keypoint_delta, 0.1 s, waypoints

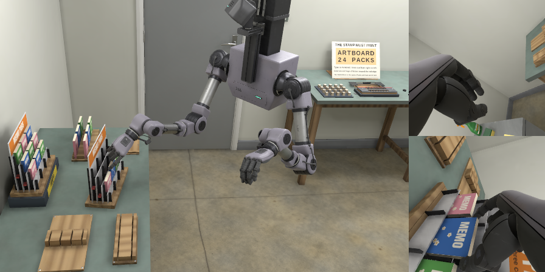R -355 1044 1540, -64 77 1, -11 -8 -99, 47, tips 14 4 124, 24 88 126, 5 44 64, -12 42 57, -28 40 52. L 218 896 1243, -22 80 -55, 74 50 45, 14, tips 15 -32 124, 22 -62 125, 5 -61 125, -12 -62 122, -31 -63 110. Base. Camera 1189, 3 50 87, 100 -6 0

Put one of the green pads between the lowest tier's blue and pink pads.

R500504500498500485501502514t500508500i499491500m500500501r500499501l500499500 L500500500503502502496497498t500500500i500499500m500500500r500500500l500500500 B500500500
